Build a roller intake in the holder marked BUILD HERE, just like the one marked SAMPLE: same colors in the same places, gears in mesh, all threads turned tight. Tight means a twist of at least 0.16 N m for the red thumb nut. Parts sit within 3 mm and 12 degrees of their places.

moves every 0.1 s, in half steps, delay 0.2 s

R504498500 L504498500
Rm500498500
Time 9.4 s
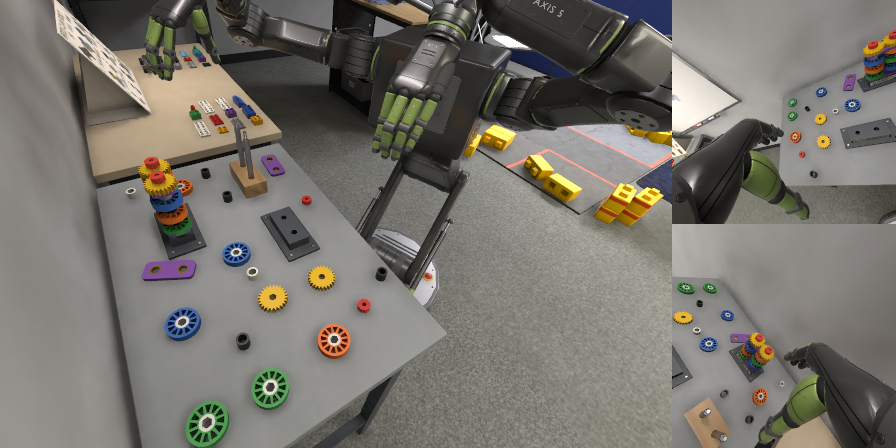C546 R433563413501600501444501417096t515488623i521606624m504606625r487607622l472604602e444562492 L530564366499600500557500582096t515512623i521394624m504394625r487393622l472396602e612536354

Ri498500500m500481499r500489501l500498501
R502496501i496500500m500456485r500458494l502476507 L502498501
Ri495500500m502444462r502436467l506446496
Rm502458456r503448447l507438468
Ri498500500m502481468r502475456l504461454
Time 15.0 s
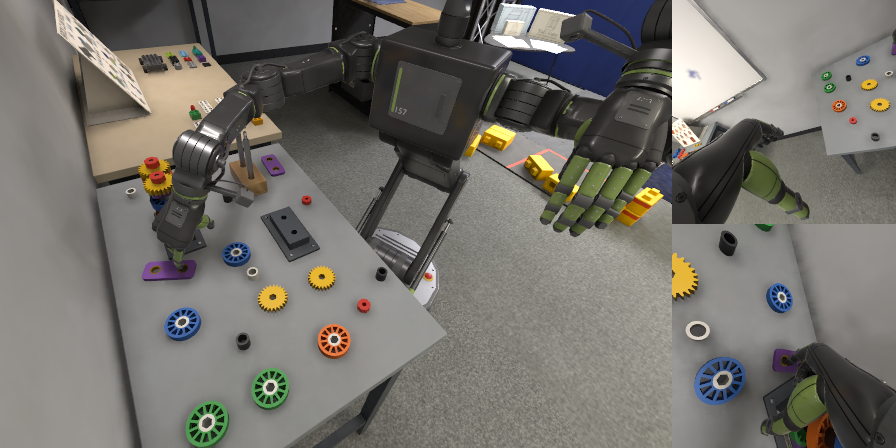C546 R435634357490592538458531415061t515495624i514599625m506544574r490540566l479539560e463580435 L581564331499600500557501582096t515512623i521394624m504394625r487393622l472396602e658558361

hold
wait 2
R506496499
R510496495
R514496492
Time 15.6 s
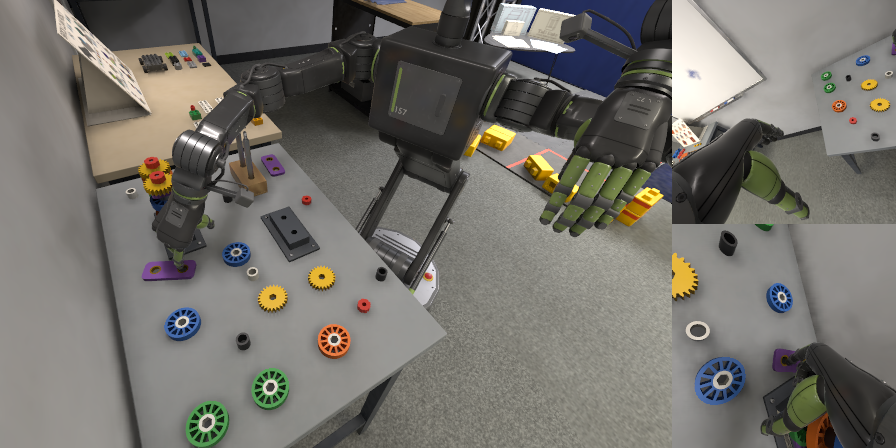C546 R435634357490592539458531415061t515495624i515599625m506544574r490540566l479539560e463580435 L581564331499600500557501582096t515512623i521394624m504394625r487393622l472396602e658558361

R514498492
R512498491
R512498491
R515498491
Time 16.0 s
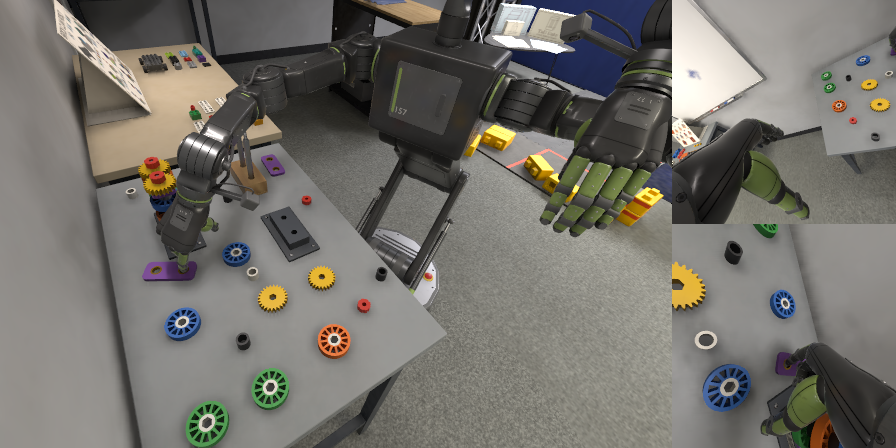C546 R439633355490592539458532415061t515495624i515599625m506544574r490540566l479539560e464580433 L581564331499600500557501582096t515512623i521394624m504394625r487393622l472396602e658558361

R515498491
R514498492
R512498491
R512498491
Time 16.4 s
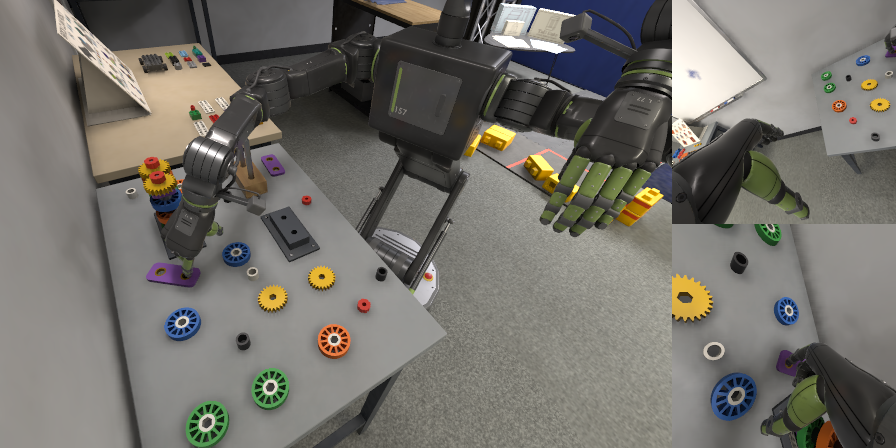C546 R442633352490592539458531415061t515495624i515599625m506544574r490540566l479539560e467580430 L581564331499600500557501582096t515512623i521394624m504394625r487393622l472396602e658558361

R515496491
R514496492
R514498492
R514498492
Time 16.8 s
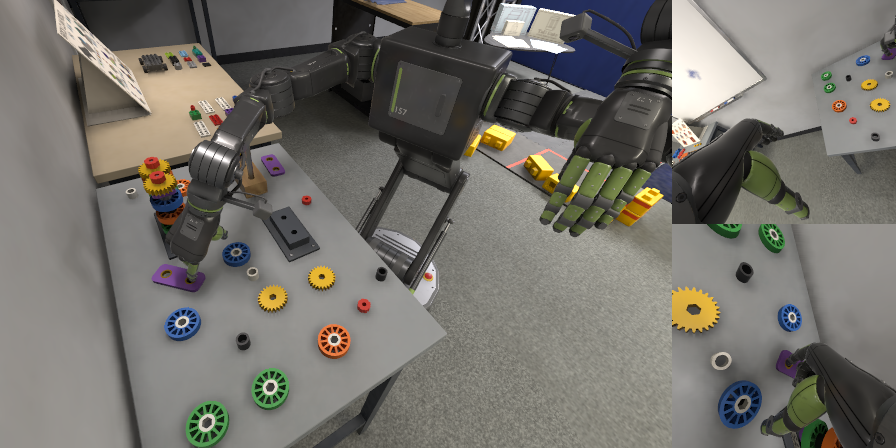C546 R445633350490592539458531415061t515495624i515599625m506544574r490540566l479539560e469580428 L581564331499600500557501582096t515512623i521394624m504394625r487393622l472396602e658558361

R514498492
R512498491
R515498491
R514498492
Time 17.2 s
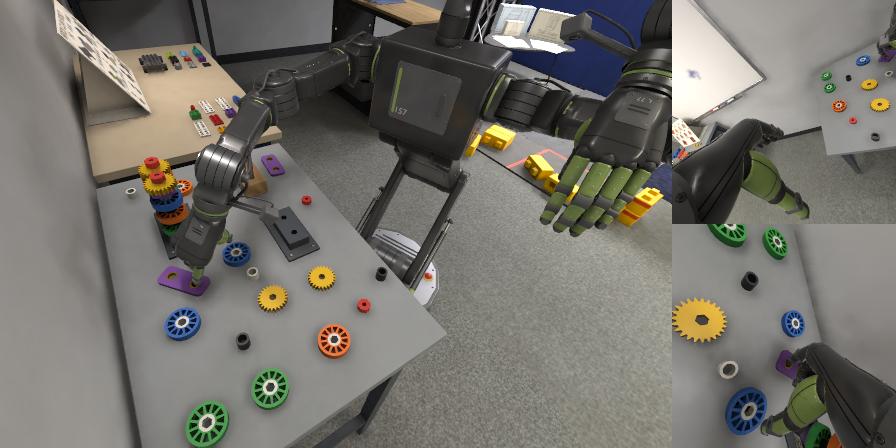C546 R448633347490592539458531415061t515495624i515599625m506544574r490540566l479539560e472579426 L581564331499600500557501582096t515512623i521394624m504394625r487393622l472396602e658558361

R513498494
R508496495
hold
R501498503
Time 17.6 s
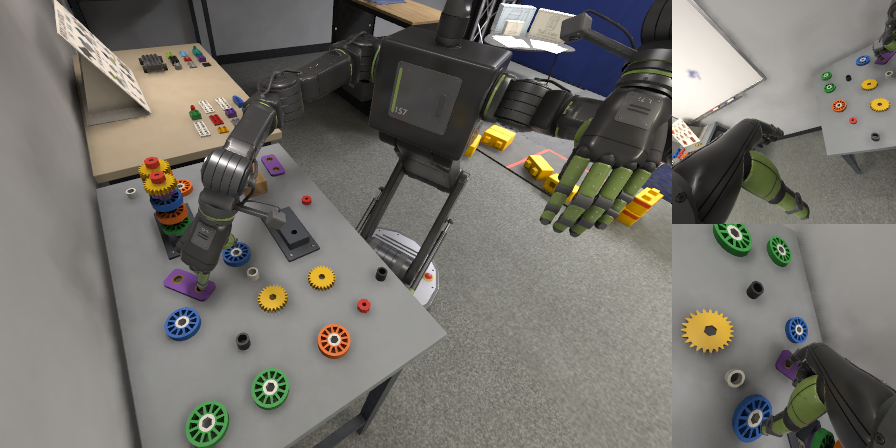C546 R451633345490592539458531415061t515495624i515599625m506544574r490540566l479539560e475579423 L581564331499600500557501582096t515512623i521394624m504394625r487393622l472396602e658558361

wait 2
R500498504
R500494504
R500484504
R499470502
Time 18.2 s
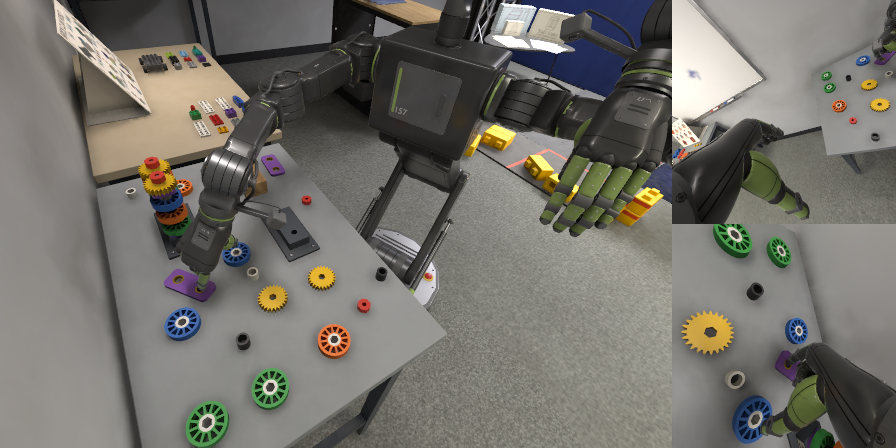C546 R451633345490592539458531415061t515495624i515599625m506544574r490540566l479539560e475579423 L581564331499600500557501582096t515512623i521394624m504394625r487393622l472396602e658558361

R494462499
R492464498
R497484498504498498500e529472480 Le500502500
R489494498503498499500e538468476
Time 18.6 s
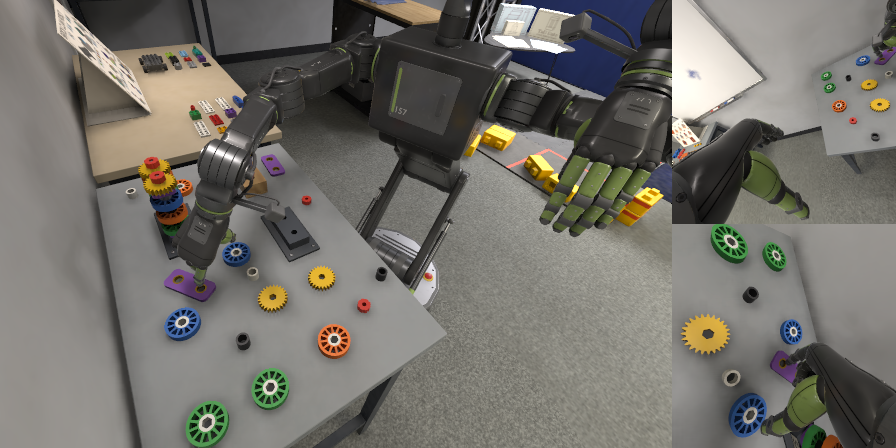C546 R450628344490592539458531415061t515495624i515599625m506544574r490540566l479539560e476576422 L581564331499600500557501582096t515512623i521394624m504394625r487393622l472396602e658558361

R481484493496502502500e534474483
R486484496e517488492
R496492502e504496498 Le500502500
Re502500501
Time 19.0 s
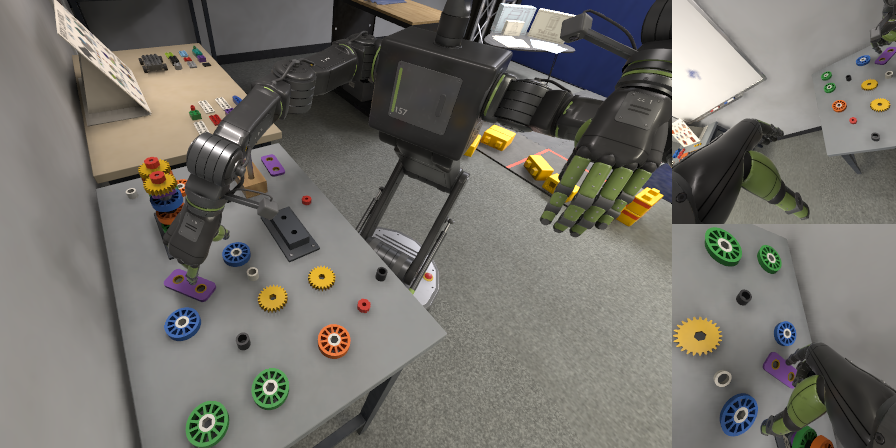C546 R448625343490591539458532415061t515495624i515599625m506544574r490540566l479539560e482570418 L581564330499600500557501582096t515512623i521394624m504394625r487393622l472396602e658558361

hold
hold
hold
hold
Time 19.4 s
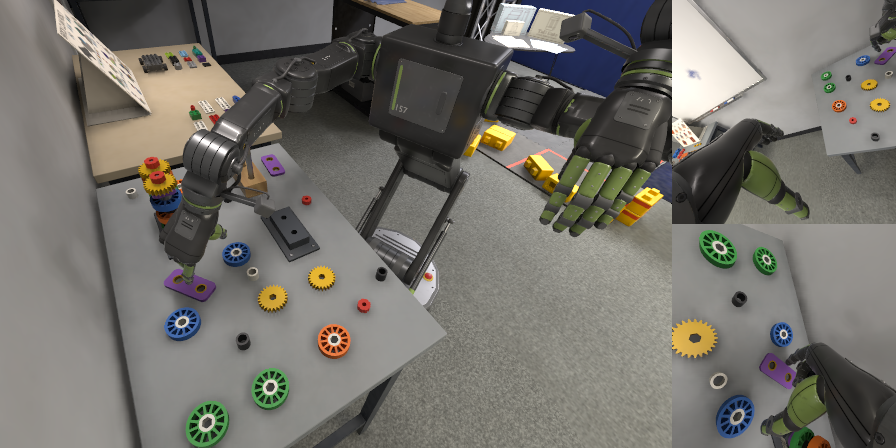C546 R447624342490592538457531415061t515495624i515599625m506544574r490540566l479539560e482569418 L581564331499600500557501582096t515512623i521394624m504394625r487393622l472396602e659558361

R500498504
Rt500499500i501501500m500500503
Rt500497500i504503500m499503520
Rt500495499i507505499m499525542
Rt500494499i507505499m500549546
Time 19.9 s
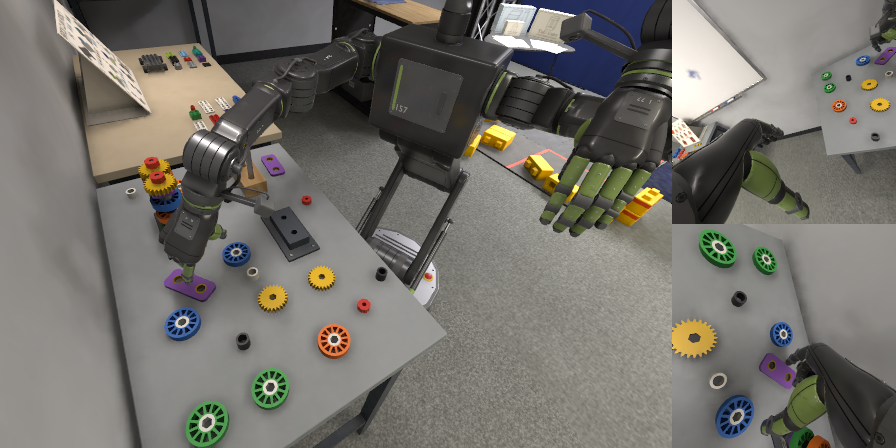C546 R447624343490592539457531415061t515495624i515599625m506544575r490540566l479539560e483570418 L581564331499600500557501582096t515512623i521394624m504394625r487393622l472396602e659558361

Ri505504499m501558530
Rm501537510
Rm501520500
hold
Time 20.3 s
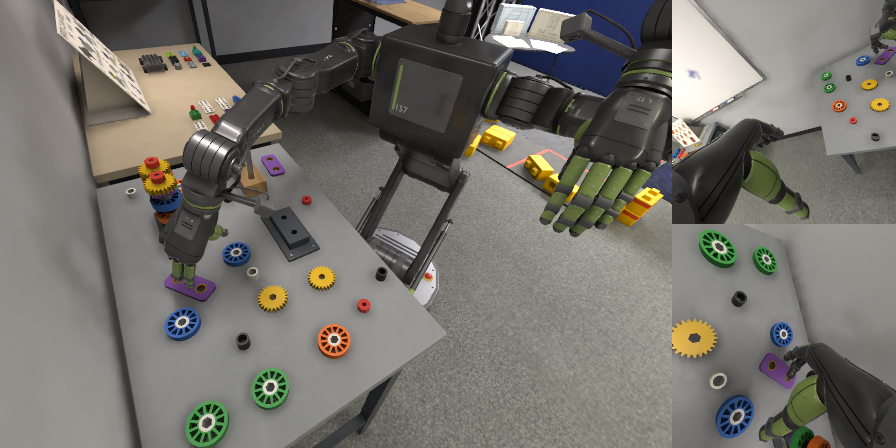C546 R447624343490592539457531415092t515488623i523605624m506587625r490540566l479539560e483570418 L581564331499600500557501582096t515512623i521394624m504394625r487393622l472396602e659558361

R500496504t500504501i500494501m500496499
R490490513496500500500t500511501i500483501m500488500
R479482522492500498500t500515501m500488500
R466488536486502496500t500513500i500487500m500487500
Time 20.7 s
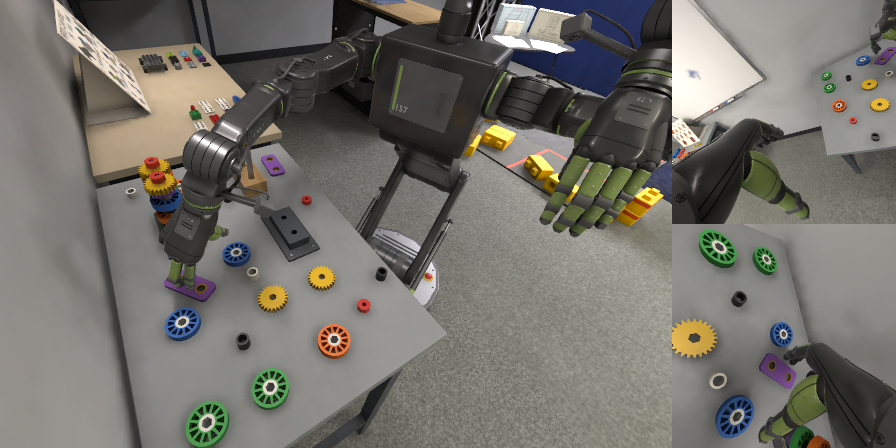C546 R447624343490592539457531415096t515489623i523604624m506605625r490540566l479539560e483570418 L581564331499600500557501582096t515512623i521394624m504394625r487393622l472396602e659558361

R464500544478502494500t500512500m500488500
R465508535475502494500t500506500i500494500m500494500
R469510512475500494500t500506500i500495500m500495500
R482514484476500493500t500506500r500500499
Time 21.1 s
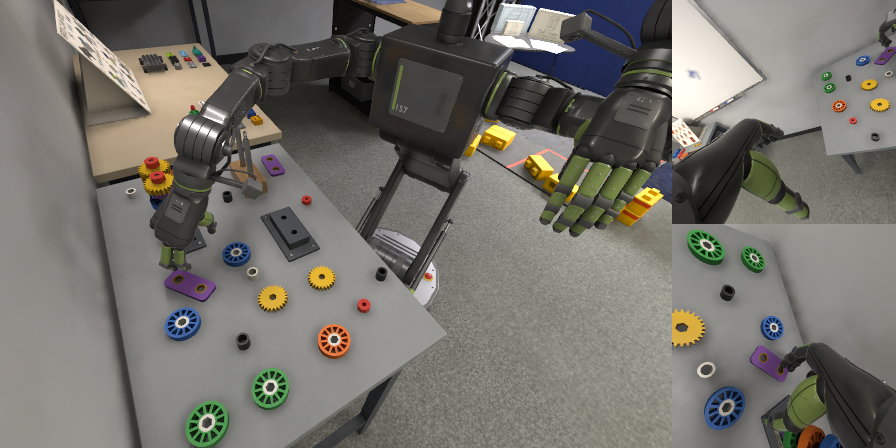C546 R441623348492595529457523413067t515505624i523587625m506587625r490540566l479539560e465567432 L581564331499600500557501582096t515512623i521394624m504394625r487393622l472396602e659558361

R494516461475500492500t501518499i500492500m500492499r500500497l500500498
R502520454474500493500t500506500i500496500m500497500r500500499l500500499
R501520463479500496500t500497500i500501500m500501500r500500501l500500501
R499518478488498497500t499491500l500500501
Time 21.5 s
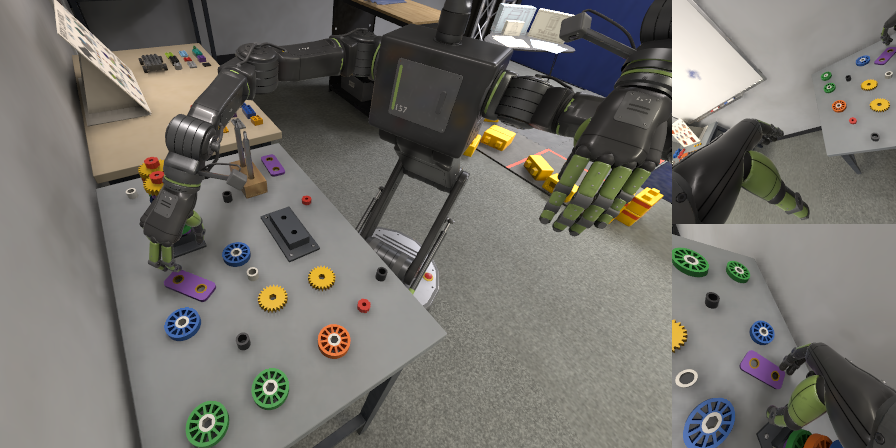C546 R437626345498599511458509410051t515515624i523581625m506582625r490540566l479539559e460571437 L581564331499600500557501582096t515512623i521394624m504394625r487393622l472396602e659558361

R501516491m500502500l500500501
R501510498
hold
hold
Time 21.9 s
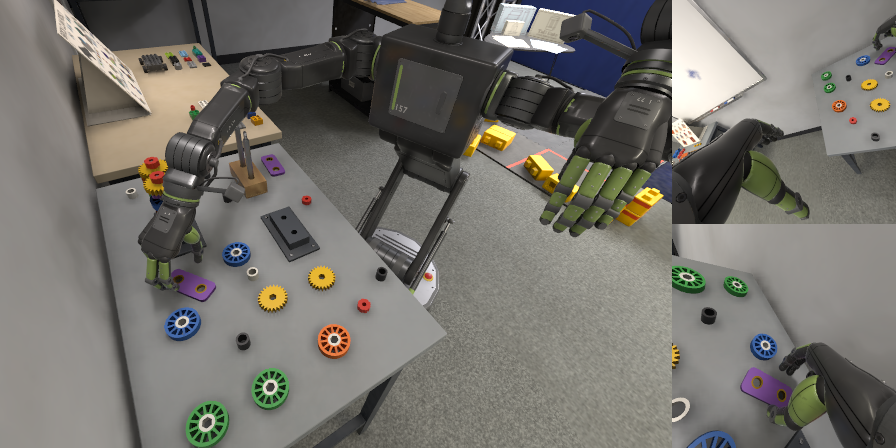C546 R437631338500600501459501409054t515512624i523581625m506582625r490540566l479539560e462575435 L581564331499600500557501582096t515512623i521394624m504394625r487393622l472396602e659558361

hold
R501500503
R503502499498496499500
R504506498497494501500
R506506499499494502500
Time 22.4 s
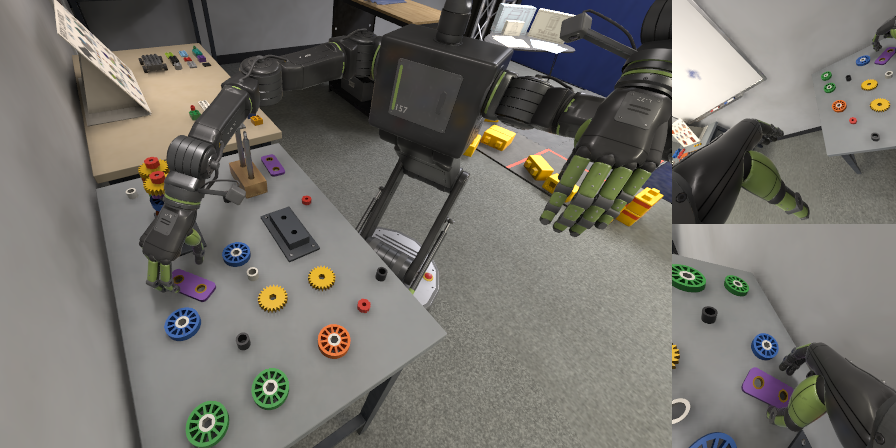C546 R437632338500600501459501409055t515512624i523581625m506582625r490540566l478539560e462576435 L581564331499600500557501582096t515512623i521394624m504394625r487393622l472396602e659558361

R506506499500494500500
R507506497498494499500
R504508500
R501508503
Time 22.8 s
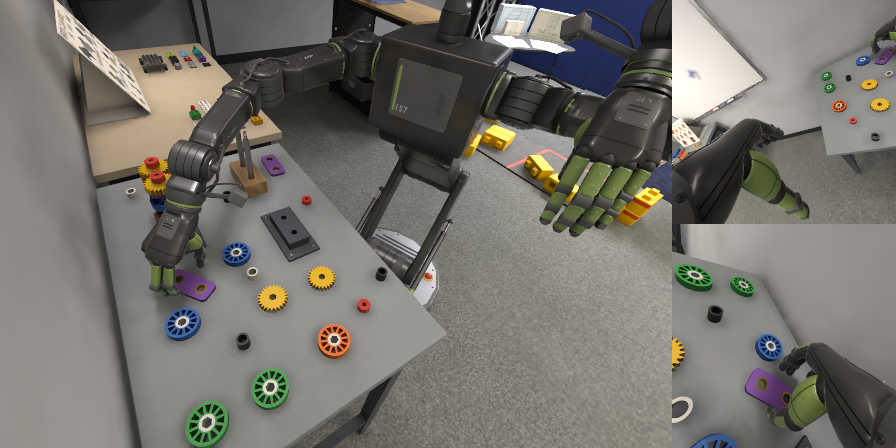C546 R438633337500600500463500407055t515512624i523581625m506582625r490540566l478539560e463577434 L581564331499600500557501582096t515512623i521394624m504394625r487393622l472396602e659558361

R498508503500500500500
R499510502
R501510503
R501508503
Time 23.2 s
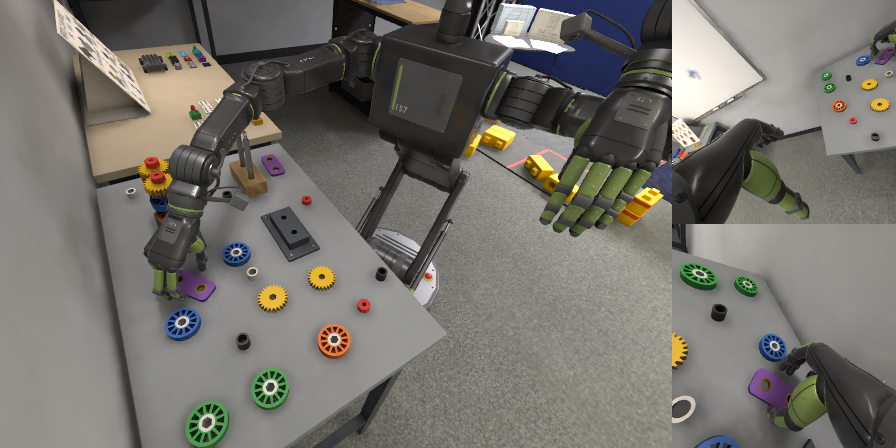C546 R439636336500600500465500406055t515512624i523581625m506582625r490540566l478539560e464578434 L581564331499600500557501582096t515512623i521394624m504394625r487393622l472396602e659558361

R500506504
R501506503
R501508503
R501508503
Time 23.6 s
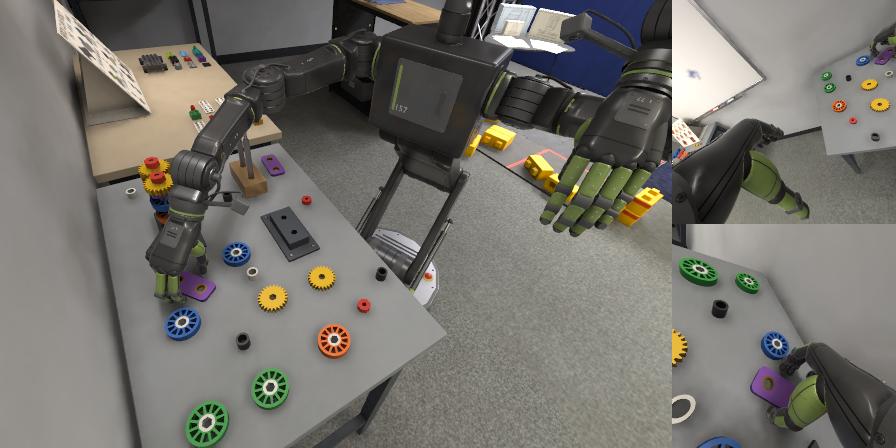C546 R439638336500600500465500406055t515512624i523581625m506582625r490540566l478539560e464580433 L581564331499600500557501582096t515512623i521394624m504394625r487393622l472396602e659558361

R501498503
hold
hold
hold
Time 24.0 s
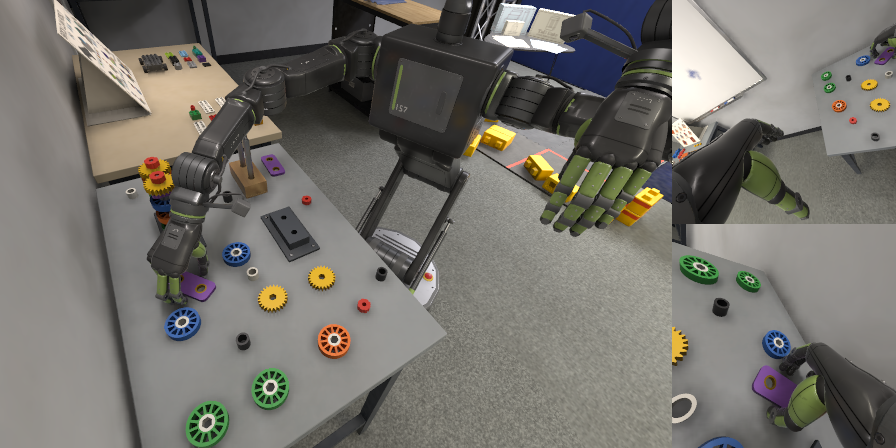C546 R439639336500600500465500406055t515512624i523581625m506582625r490540566l478539560e464580433 L581564331499600500557501582096t515512623i521394624m504394625r487393622l472396602e659558361

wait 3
R498500503500500500500
R498502503503500499500
hold
hold
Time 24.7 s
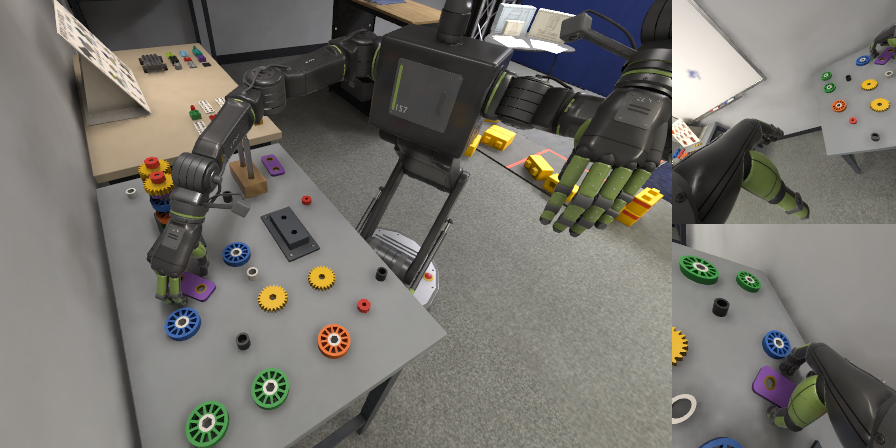C546 R439639336500600500465500406055t515511624i523581625m506582625r490540566l478539560e464580433 L581564331499600500557501582096t515512623i521394624m504394625r487393622l472396602e659558361

R501504503498500499500i501501500
R502504504497500501500
Rm500501501
hold
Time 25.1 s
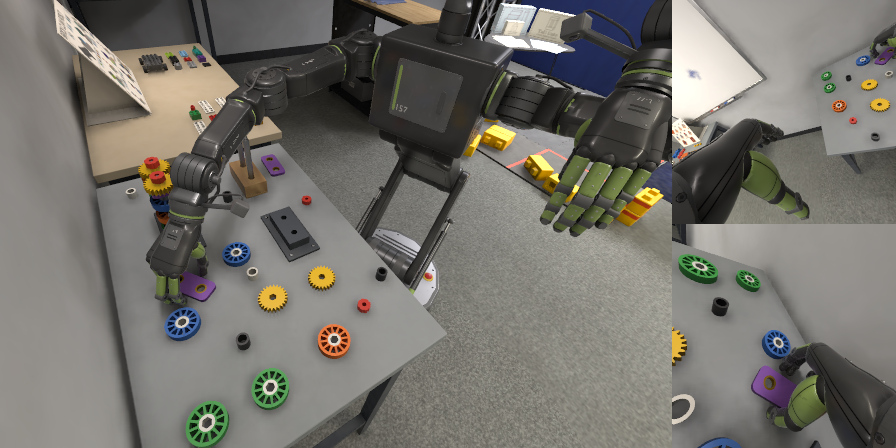C546 R439639336500600500465500406055t515511624i523581625m506582625r490540566l478539560e465580432 L581564331499600500557501582096t515512623i521394624m504394625r487393622l472396602e659558361

hold
Rt500505500i500495500m500495500
hold
Ri500495500m500495500
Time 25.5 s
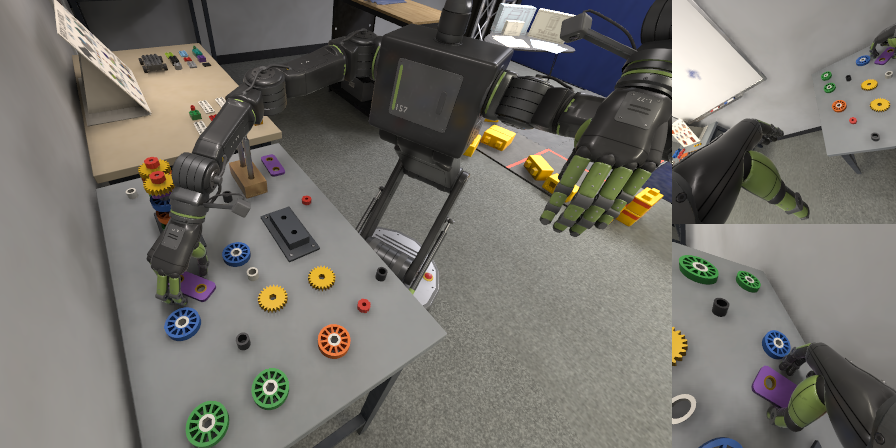C546 R439639336500600500465500406055t514512624i524582625m506582625r490540566l478539560e464580433 L581564331499600500557501582096t515512623i521394624m504394625r487393622l472396602e659558361

Rt501505500i500495500m500495500
Rt501505500i500495500m500495500
Rt501500500i500495500m500495500
R499506502i500496500m500495500
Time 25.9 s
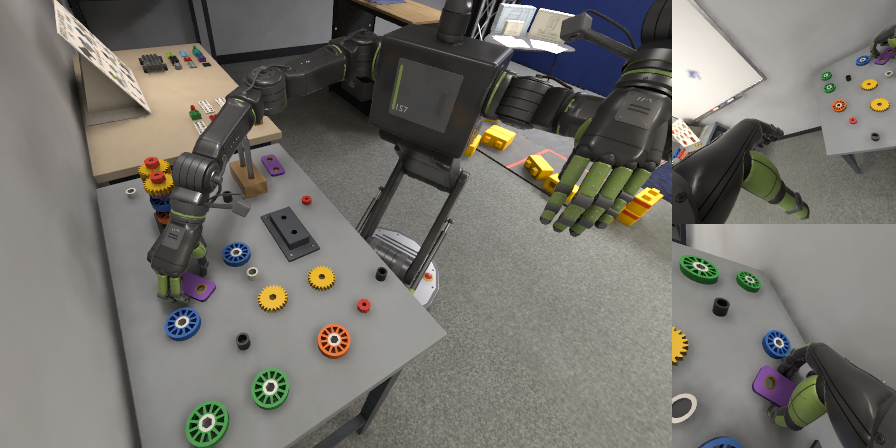C546 R439639336500600500465500406047t514514624i524575625m506576625r490540566l478539560e464580433 L581564331499600500557501582096t515512623i521394624m504394625r487393622l472396602e659558361

Ri500496500m500495500
Ri500496500m500495500
Ri500496500m500495500
Ri500495500m500501500
Rt500505500i499500500m500499500
